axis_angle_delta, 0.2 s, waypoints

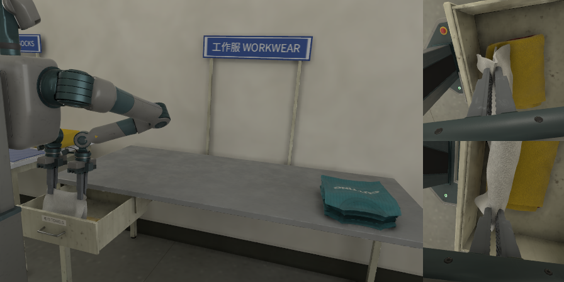R 281 -60 823, -11 0 -99, 99 -1 -11, 8. L 282 103 823, -12 0 -99, 99 0 -12, 7. Base. Camera -727 -930 1375, 94 26 -22, 28 -96 5

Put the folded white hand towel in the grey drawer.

right position: -0.5 0.0 -1.2; rotation: 0.06 1.00 0.03 7.8; gripper: 0.5
left position: -0.5 0.1 -1.2; rotation: 0.00 1.00 0.00 7.5; gripper: 0.4
base: 0.0 0.0 0.0
